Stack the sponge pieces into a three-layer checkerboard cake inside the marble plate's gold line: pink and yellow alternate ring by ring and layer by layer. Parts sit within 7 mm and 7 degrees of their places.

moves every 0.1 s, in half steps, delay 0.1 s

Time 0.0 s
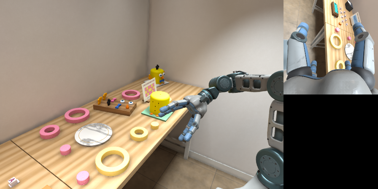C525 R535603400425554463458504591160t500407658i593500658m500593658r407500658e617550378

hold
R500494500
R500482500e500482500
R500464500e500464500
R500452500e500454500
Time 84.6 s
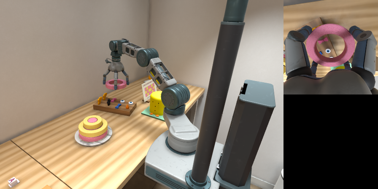C525 R453614543496600504599504514147t500417658i582500658m500583658r417500658e508557492

R452486399500470500500e496474451
R456492398498470501500
R460494397498470501500
R466496395498470501500
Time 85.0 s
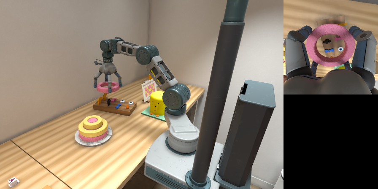C525 R444612522495600503594504535147t500417658i582500658m500583658r417500658e508551482

R469498392498470501500
R475502391500470500500
R479506390500472500500
R483506388498472501500e508490462
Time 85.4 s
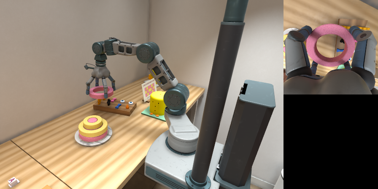C525 R438612499494600502584504554147t500417658i582500658m500583658r417500658e508546472

R487508389498474501500
R494512391498474501500
R498514390500476500500
R502516391500478500500
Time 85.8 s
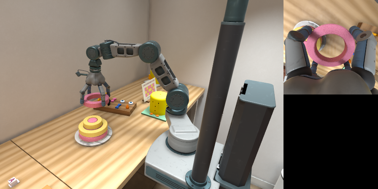C525 R435615473493600500570504571147t500417658i582500658m500583658r417500658e511542461

R505518393498480501500r502500500
R507520402498484501500
R507520417500488500500
R508520440500490500500
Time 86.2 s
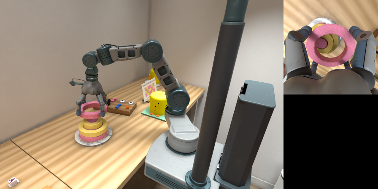C525 R437619452493600500561504579147t500417658i582500658m500583658r417500658e512540454

R506518463
R503512482498498501500
R502506493
hold
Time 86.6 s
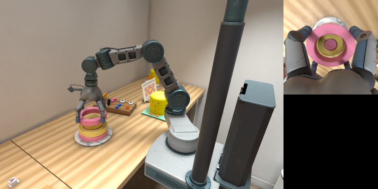C525 R438622447493600499559505580147t500417658i582500658m500583658r417500658e512540453

hold
hold
R498504501
R498512501t500502500
R498518501
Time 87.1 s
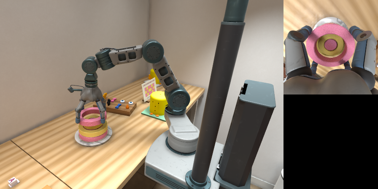C525 R438623447493600499559505580147t500417658i582500658m500583658r417500658e512541453

R500520500
R500524500
R500526500e496512501
R500524500
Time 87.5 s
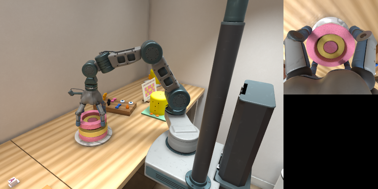C525 R437627447493600499559505580147t500418658i582500658m500583658r417500658e511541453

R500520500
R500512500
R500506500
R500502500
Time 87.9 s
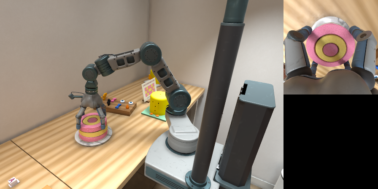C525 R437631447493600499559505580147t500418658i582500658m500583658r417500658e510543452

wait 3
Rt500501500i499500500m500499500r501500500
R500498500t500499500i501500500m500501500r499500500
R500496500t500498500i502500500m500502500r498500500
R500494500t500496500i504500500m500504500r496500500
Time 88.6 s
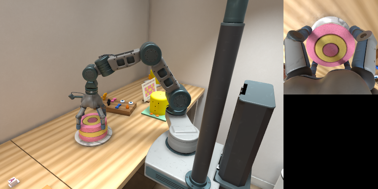C525 R437631447493600499559505580148t500417657i583500658m500584658r416500658e510543452

R500490500t500491500i509500500m500508500r492500500
R500484500t500491500r492500500
R502466499501500502500i506500500m500505500
R502446501500500506500
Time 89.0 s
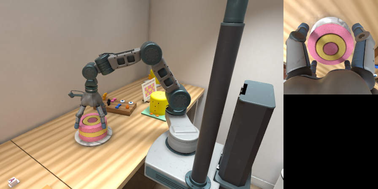C525 R437627447492600499559505580160t500407657i592500658m500592658r407500657e511542453

R508432500501500516500
R515426500501500525500
R518428499502500530500
R519432501503500532500
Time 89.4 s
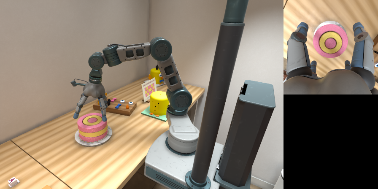C525 R439612447476597500557514581160t500406657i593500658m500593658r406500657e526536453

R521438500502500535500
R523440500502500535500
R525442499501500533500
R525442499501500531500
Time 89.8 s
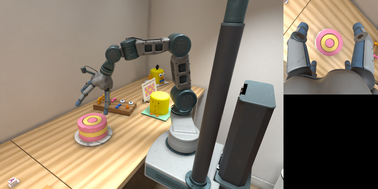C525 R443599447453588501552527581160t500406657i593500658m500593658r406500657e545532453

R527446499501500527500m500501499e576492497
R527454499502500520500e565494494
R520474498499500513500
R511496501500500506500
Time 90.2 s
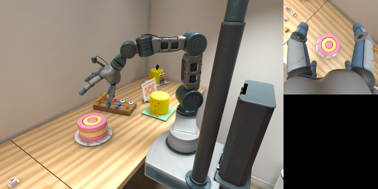C525 R448590447439579501547535581160t500406657i593500658m500594657r406500657e559531453

R504504501
R504502501501500502500
hold
R500500500
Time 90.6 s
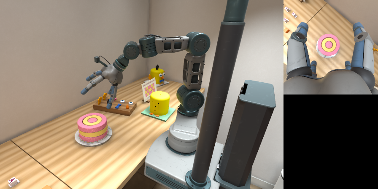C525 R449590447438578502547535581160t500406657i593500658m500594657r406500657e561531453

hold
hold
hold
hold
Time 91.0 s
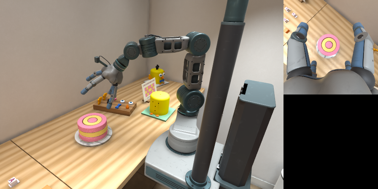C525 R449590447438578502547535581160t500406657i593500658m500594657r406500657e561531453

hold
hold
hold
hold
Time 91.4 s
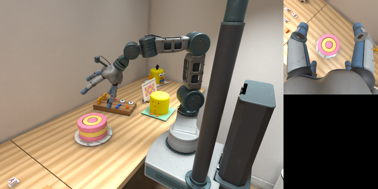C525 R449590447438578502547535581160t500406657i593500658m500594657r406500657e561531453

hold
hold
hold
hold
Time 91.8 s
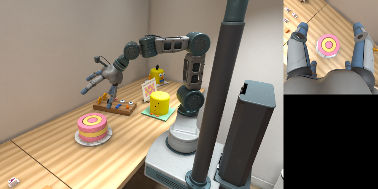C525 R449590447438578502547535581160t500406657i593500658m500594657r406500657e561531453

done
